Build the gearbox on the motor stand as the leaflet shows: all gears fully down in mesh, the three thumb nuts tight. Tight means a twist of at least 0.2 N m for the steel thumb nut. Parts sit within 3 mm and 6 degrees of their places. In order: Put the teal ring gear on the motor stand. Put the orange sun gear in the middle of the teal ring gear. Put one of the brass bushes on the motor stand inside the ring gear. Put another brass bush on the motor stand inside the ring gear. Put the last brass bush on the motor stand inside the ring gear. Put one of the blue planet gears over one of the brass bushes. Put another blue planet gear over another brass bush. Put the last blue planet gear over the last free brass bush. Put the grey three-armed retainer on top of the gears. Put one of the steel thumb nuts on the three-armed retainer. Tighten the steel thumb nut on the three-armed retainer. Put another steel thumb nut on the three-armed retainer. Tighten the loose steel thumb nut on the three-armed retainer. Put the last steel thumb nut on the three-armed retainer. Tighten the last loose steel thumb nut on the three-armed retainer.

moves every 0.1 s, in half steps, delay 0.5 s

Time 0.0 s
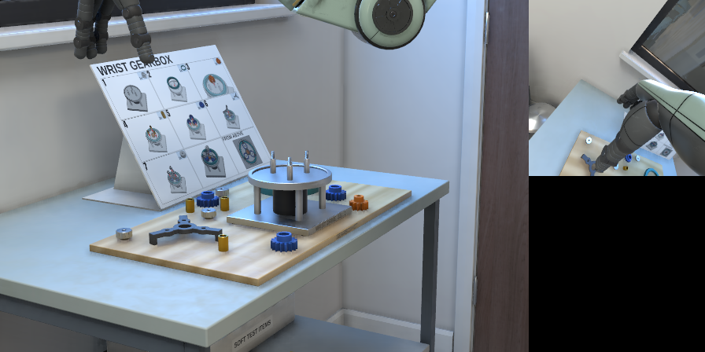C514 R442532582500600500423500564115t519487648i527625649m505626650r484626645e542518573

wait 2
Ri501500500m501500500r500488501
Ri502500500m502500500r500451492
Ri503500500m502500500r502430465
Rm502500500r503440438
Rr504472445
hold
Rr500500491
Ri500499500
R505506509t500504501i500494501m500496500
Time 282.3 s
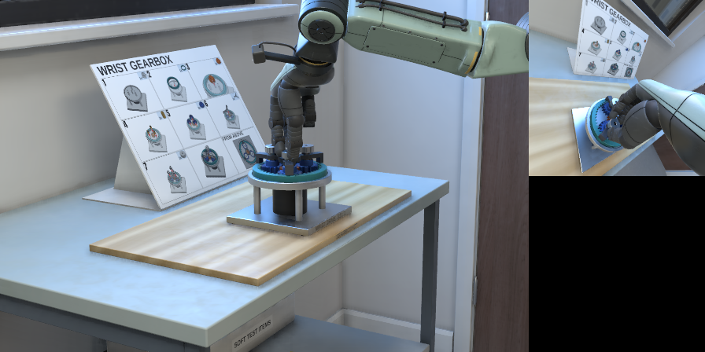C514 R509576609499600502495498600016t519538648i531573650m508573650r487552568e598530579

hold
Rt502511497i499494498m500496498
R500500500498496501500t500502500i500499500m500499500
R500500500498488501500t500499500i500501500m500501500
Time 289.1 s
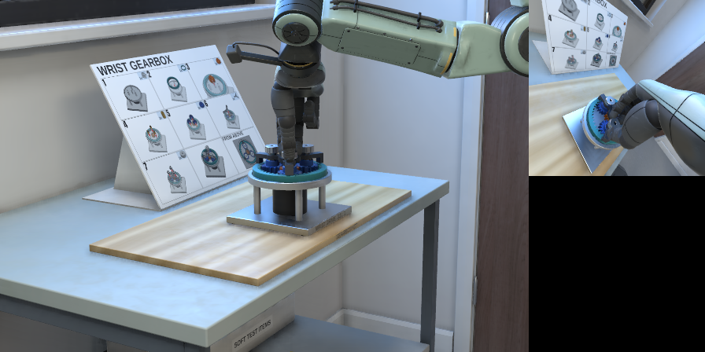C514 R509576609500600502519498598016t519538648i530573650m508573649r487551567e593530579

R501500502499488498500t499500500i500501500m500501500
R500500500500474500500t500499500
R500500500498448501500i500501500m500501500
R503500501498422501500t500499500i500501500m500501500
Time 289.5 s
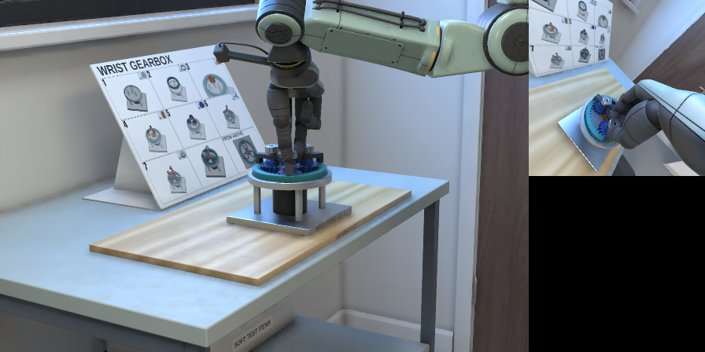C514 R509576609501600502526498597016t519538648i530573650m508573649r487551567e590529579

R504500501500416500500t500499500i500502500m500502500
R504500499501420502500t499497500i500504500m500504500
R502500499499428503500i500503500m500503500
R500500500499434503500t500499500i500503500m500502500r500499503
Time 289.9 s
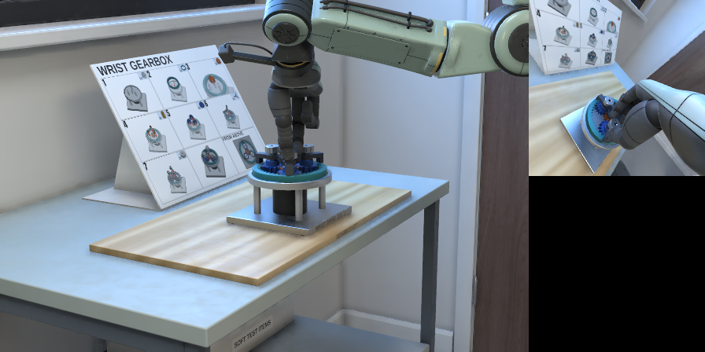C514 R508576609501600502504498600020t519536648i530575650m508575650r487551567e596530579

R500500500499440503500m500501500r500499506
R503500501499444503500t501500500m500501500r500499506
R503500501501448502500t500499500r500499507
R500500500501450502500m500501500r500499506
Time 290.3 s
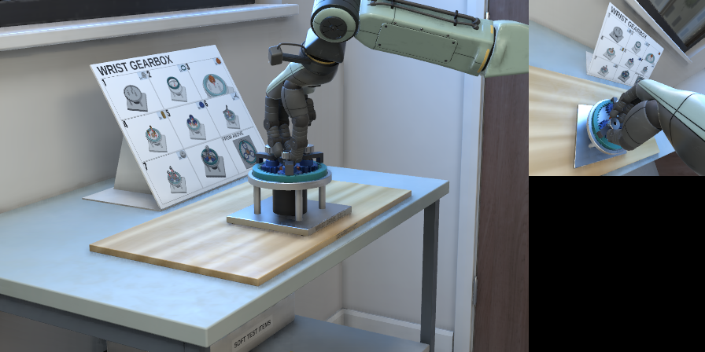C514 R509576610501600502446499584026t519533648i530578650m508578650r487551567e613530578

R500500500498450501500r500499505
R501500502498450501500r500499503
R501500502498450501500
R500500500500450500500
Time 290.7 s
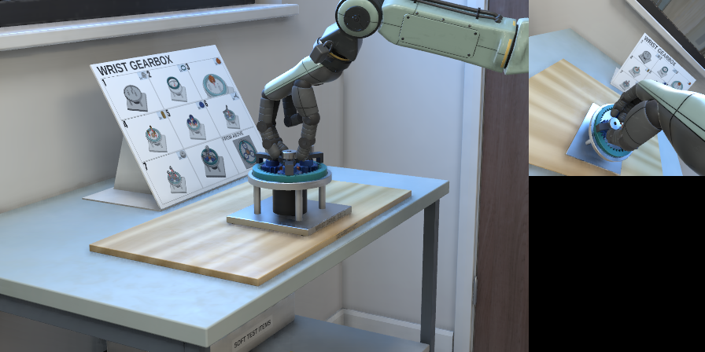C514 R509576610500600501416499554028t519533648i530580650m508580650r487550574e620529575

R501498502500448500500
R501500502498442501500
R499500503498438501500
R499502503499434498500
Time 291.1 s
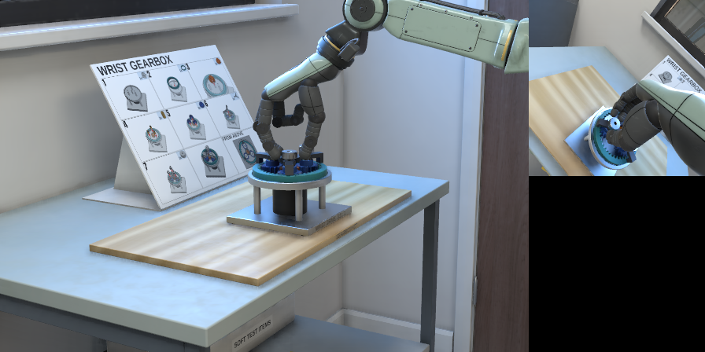C514 R509576610499600500402499518029t519532648i530580650m508580650r487548579e618529573

R501500502499426498500
R500500500499416498500
R499500503499408496500
R499500503499410496500
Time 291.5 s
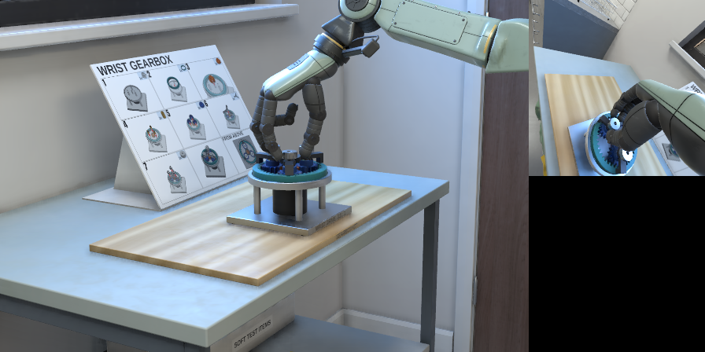C514 R509576610498600500403498475029t519532648i530580650m508580650r487548579e610530576

R498500501499424496500
R500500500499446496500
R500498500499474498500
hold
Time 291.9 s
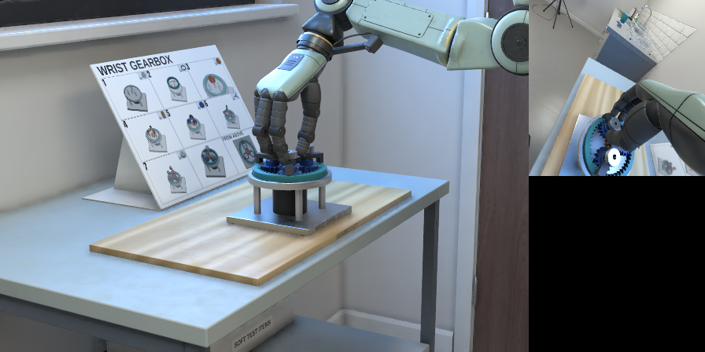C514 R509576610499600500436499423029t519532648i530580650m508580650r487548579e594530587

hold
hold
Rt500502500i500497500m500498500
Rt500504500i500495500m500495500
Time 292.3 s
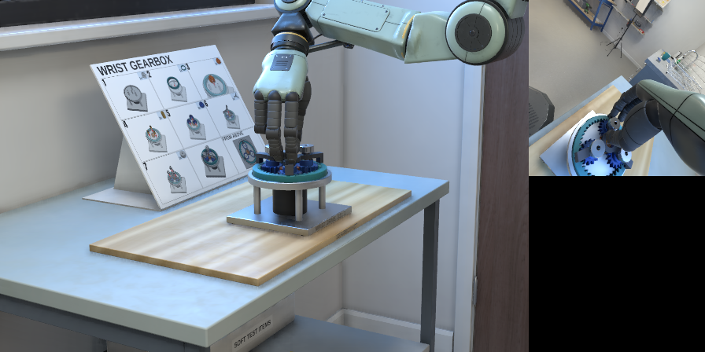C514 R509576610500600499472499404029t519532648i530580650m508580650r487548579e583527594

Ri500495500
R500500500500504500500t500504500i500495500m500495500
R500500500500512500500i500499500m501500500
R501500502500526500500t500499501i500499500m500499500
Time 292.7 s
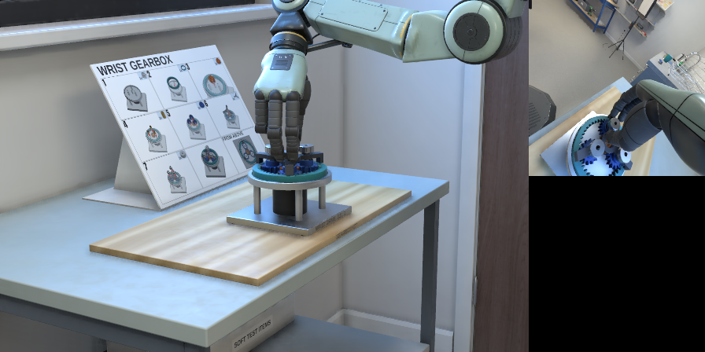C514 R509576610500600499472499404028t519532648i530579650m508580650r487548579e583527594

R503502501500556500500t501508498i499494498m500495498r500500499
R502500499500584500500t502518494i498489496m499490496r500500496
R502500499501592502500t503523492i498487496m499489495
R502500499501590502500t503520493r500500496
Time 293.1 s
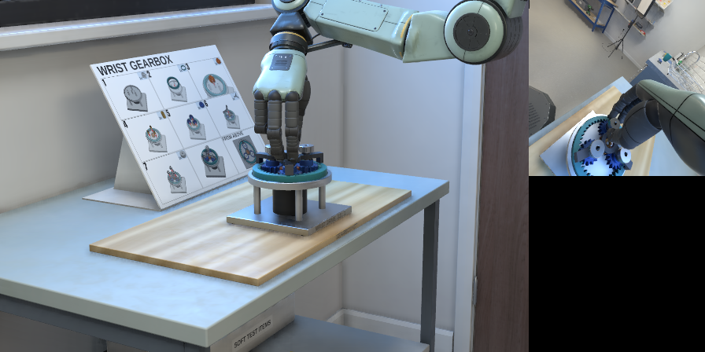C514 R509576610500600499468499405020t519536648i531575650m508576650r487548579e584527593

R500498500503582501500i498488496m500489496r500500497
R500498500503574501500r500500497
R500498500501568502500m500490496r500500497
R500498500501562502500t502519494r500501497
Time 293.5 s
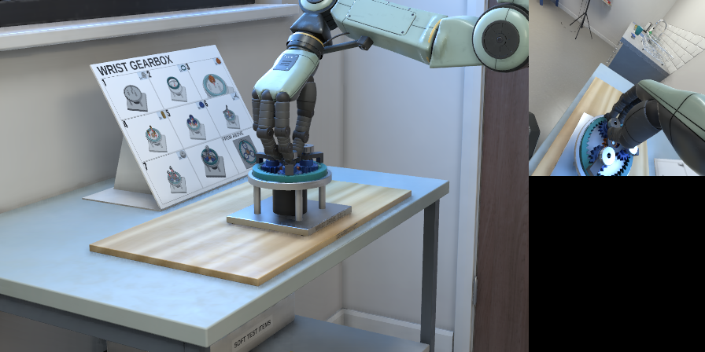C514 R509576610500600498424499435016t519539648i531574650m508574649r487548576e598530584

R500498500503556501500t502518495i498489497m499491497r500501497
R500500500503554501500i498490497m499492497r500501497
R500500500502552499500t502517495r500501498
R500500500502550499500t502516495i499491497m500493497r500501498
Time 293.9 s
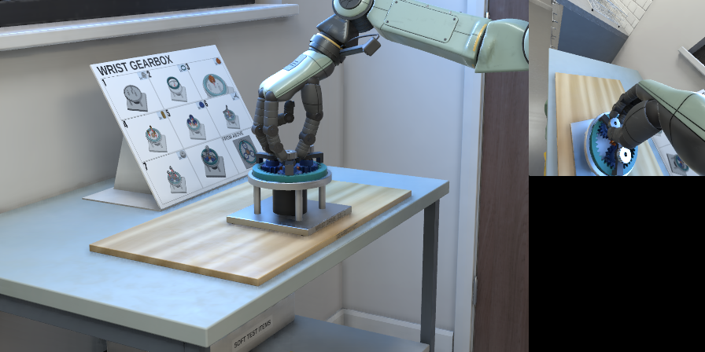C514 R509576610499600499401499488016t519538648i531573650m508573649r487548572e612530575

R500500500500550500500t502515495m500494497r500502499
R500500500500550500500t502514496i499492498
R500500500500552500500t502513496
R500500500502556499500t502514496m500494498
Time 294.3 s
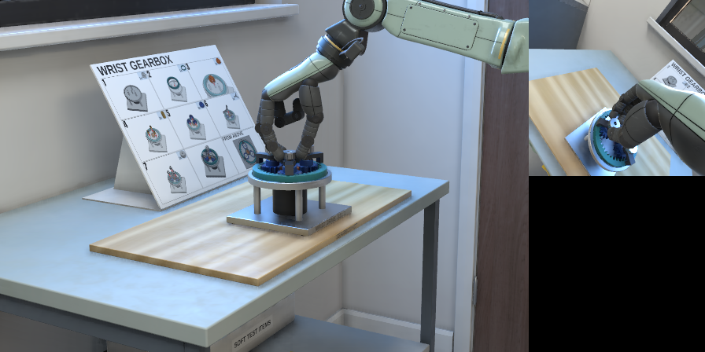C514 R509576610499600500404499529016t519538648i531573650m507573649r487550569e619529573

R500500500502558499500
R498500501500562500500
R498500501500566500500
R498500501499574498500t502513497i498493498
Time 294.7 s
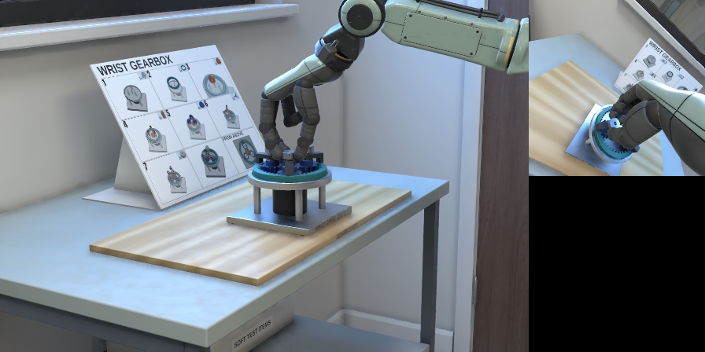C514 R509576610499600500423499563016t519538648i532573650m508573649r487552568e619529576

R498500501499582498500t502512497m500495498
R498500501499578498500i498494498
R498500501499566498500t502512497
R498500501499548496500
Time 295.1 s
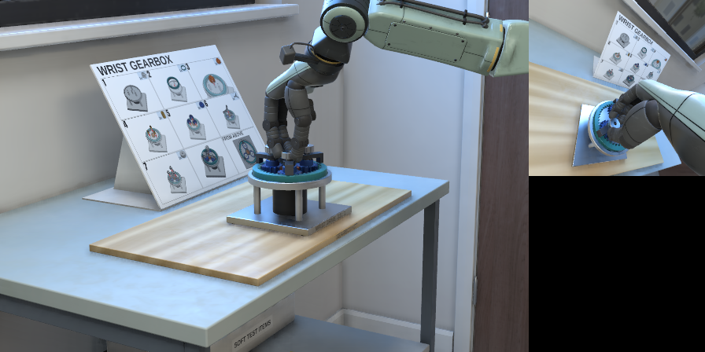C514 R509576609499600502460498592016t519538648i532573650m508573650r487552568e611530578

R500500500499524496500t503511497m500496498
Rt503512497
hold
hold
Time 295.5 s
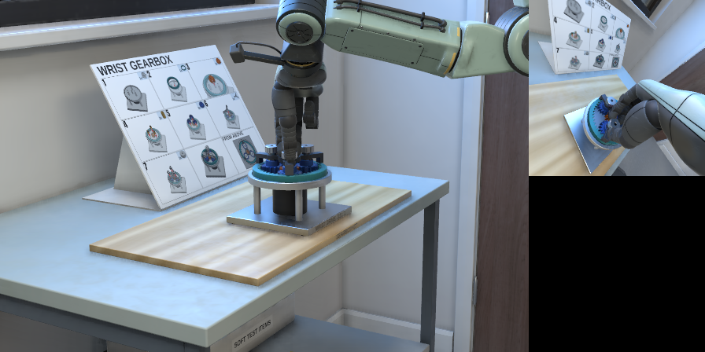C514 R509576610499600502516498599017t518537648i531573650m508573650r487552568e594530579

R500500500500498500500t502507498i499497499m500497499
R500500500500496500500t500501500i500499500m500499500
R500500500500488500500t500499500i500501500m500501500
R500500500500476500500
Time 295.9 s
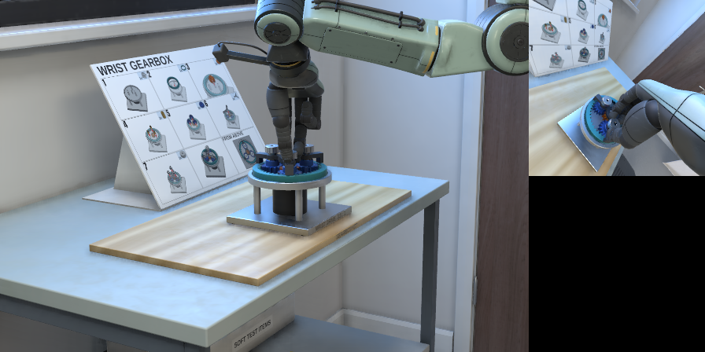C514 R509576610501600502526498597017t518537648i531573650m508574649r487552568e590529579

R500500500498448501500t500499500i500501500m500501500
R502502499498422501500t500499500i500501500m500501500
R504500501501416502500t500496500i500505500m500505500
R504498501501420502500t500495500i500506500m500506500r500498505
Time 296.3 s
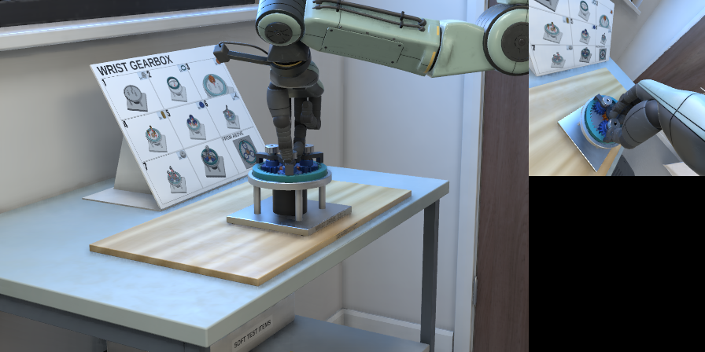C514 R509576610501600502522498598019t518536649i531574650m508574650r487552568e591529579

R502500499499428503500t501497500i500504500m500504500r500499506
R500500500499434503500t501500500r500499506
R500500500501440502500r500499506
R501500502501444502500r500498505
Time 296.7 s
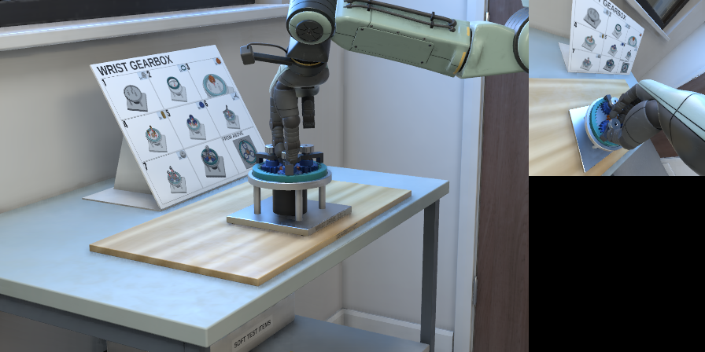C514 R509576610501600501472499596023t518534649i531576650m508577650r487552568e606530579

R501500502499448503500r500499504
R503500501499450503500
R500500500498450501500r500500501
R500500500498450501500
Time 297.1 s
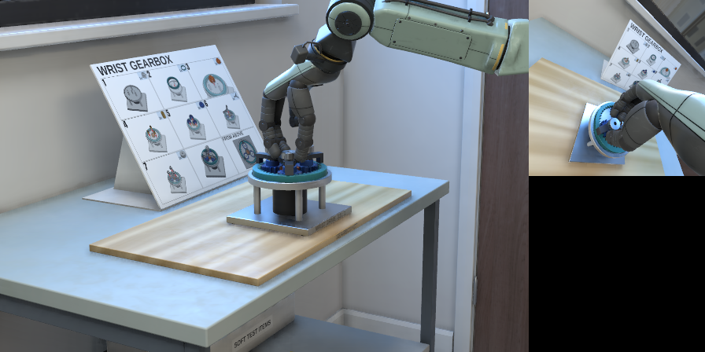C514 R509576610500600501428499570030t519532649i531580650m508580650r487550575e618530577

R501500502500450500500
R501500502500450500500
R499500503498448501500
R501500502498442501500
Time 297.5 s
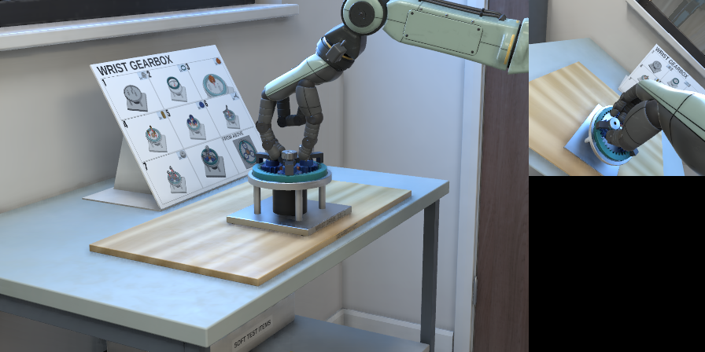C514 R509576610499600500407499537029t519532649i531580650m508581650r487549579e619529574

R499498503500436500500
R501500502500430500500
R500502500499424498500
R498502501499416498500
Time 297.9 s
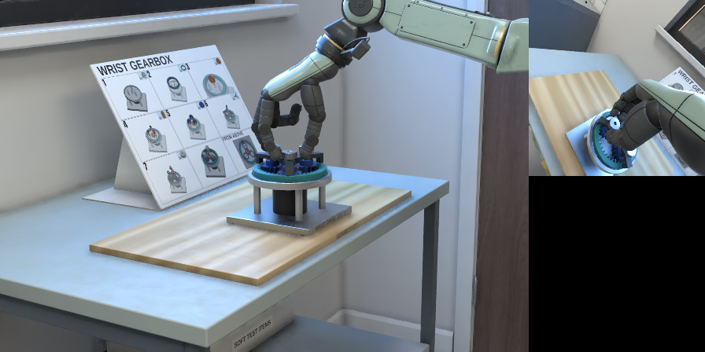C514 R509576610499600500400499499029t519532649i531580650m508581650r487549579e614530574

R499500503499408498500
R499500503497412497500
R498498501499426496500
R500498500499448498500
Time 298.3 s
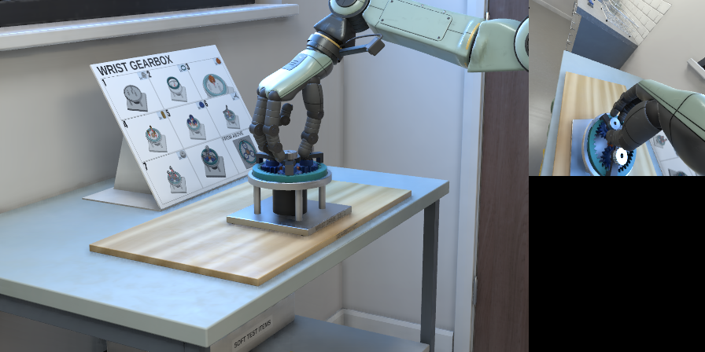C514 R509576610498600500415498448029t519532649i531580650m508581650r487549579e603530581

R502500499499476498500
R502500499
hold
hold
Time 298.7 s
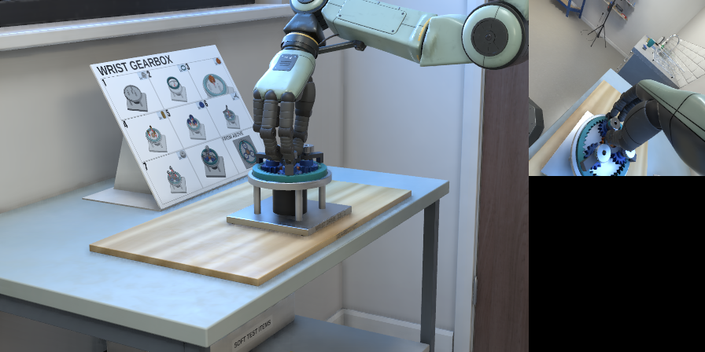C514 R509576610499600499462498407029t520532649i531580650m508581650r487549579e586528592

Rt500503500i500495500m500497500
Rt500507500i500494500m500493500
Rt500510500i500493500m500490500
R500500500499504498500t500504500i500493500m500495500
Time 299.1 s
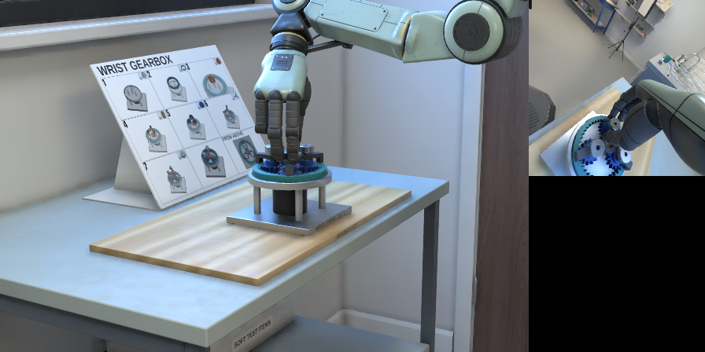C514 R509576610499600498472498404029t520532649i531580650m508581650r487549579e583527594

R500500500499512498500t500503499i499496499m500498499
R501502502502526499500t501514495i498492497m499494496r500500498
R501502502503556501500t503524492i498489496m499489495r500500496
R502500499501584502500t502518494i498490496m499491496
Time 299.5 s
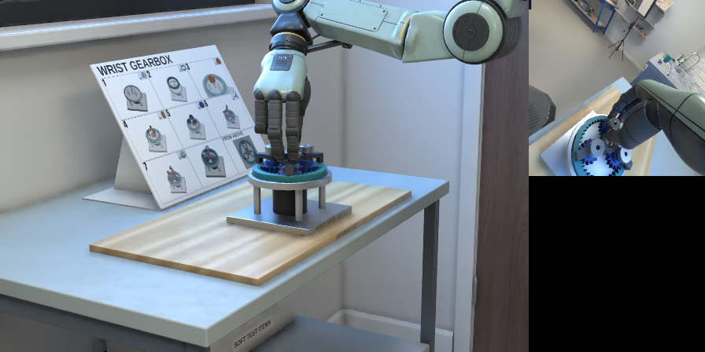C514 R509576610500600498472498404019t520537649i531575651m508575650r487549579e583527594

R502500499501592502500t502520493i498488496m500490496r500500497
R500500500503588501500t503524491i497487495m500489495r500500497
R499500498503582501500t503525491i498486495m500488495r500500497
R499500498501574502500r500500497
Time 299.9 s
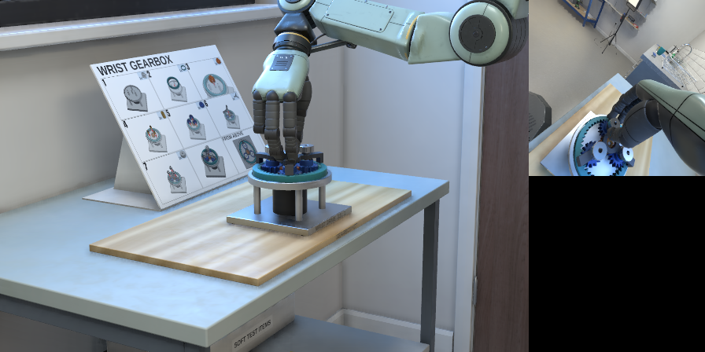C514 R509576610500600499450499413016t520539648i531574650m508574649r487549577e589528590

R500498500501566502500r500501497
R500498500503562501500r500501497
R499500498503558501500
R499500498501554502500r500501498
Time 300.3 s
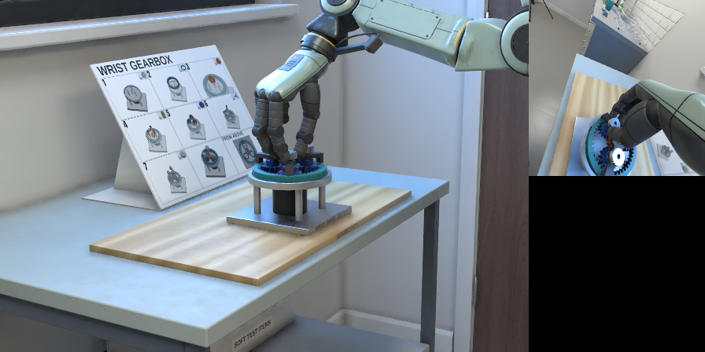C514 R509576610500600499407500463016t519539648i531573650m508574649r487549573e606530578

R500500500500550500500
R498500501502550499500
R497500499502550499500t504526490r499501499
R498498501500550500500
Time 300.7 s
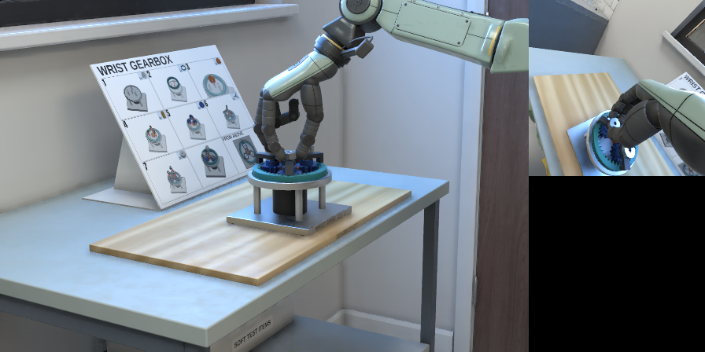C514 R509576610499600500401499510015t519539648i532573650m508574649r487550570e616530573

R498500501500552500500
R498500501502554499500
R498500501502558499500
R498500501500564500500
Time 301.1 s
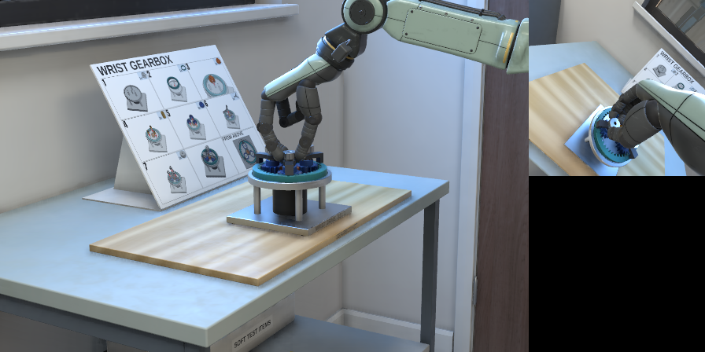C514 R509576610500600501412499547015t519539648i532573650m508574649r487551568e620529574

R496500501500568500500
R496500501499574498500
R496500501499580498500
R496500501499580498500
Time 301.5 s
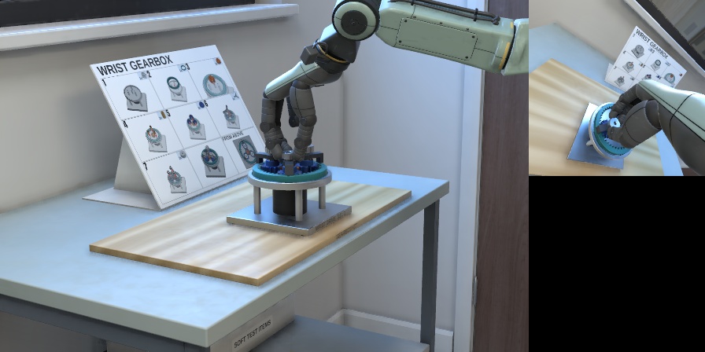C514 R509576610499600502438498579015t519539648i532573650m508573649r486551568e616530577

R496500501499568496500
R499498503499548496500
R499498503499524498500t508526491i497488496
hold
